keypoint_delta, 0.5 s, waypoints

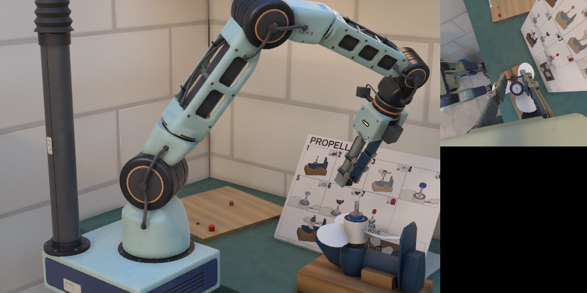R 287 468 1483, -30 89 34, 75 1 66, 37. Base. Camera 744, 0 26 96, 100 0 0

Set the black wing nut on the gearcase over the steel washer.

R517520472504500503496500496 B500500500
